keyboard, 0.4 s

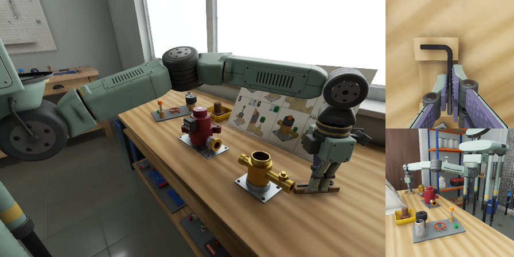R 291 363 371, 0 100 0, 0 0 -100, 5. Base. Camera 390, -3 45 89, 100 7 0

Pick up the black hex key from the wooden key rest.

> r20 w1 x4
